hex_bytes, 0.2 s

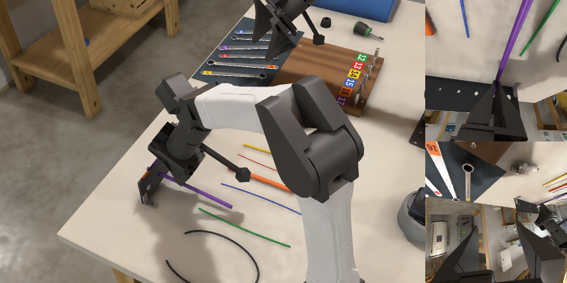R 111 652 920, -75 61 -25, 34 3 -94, 75. L -75 746 589, -42 89 15, -44 -5 -90, 6. Camera 780, -1 73 68, 100 2 0

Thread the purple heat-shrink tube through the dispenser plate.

800800800800800800000800800800800800800B78
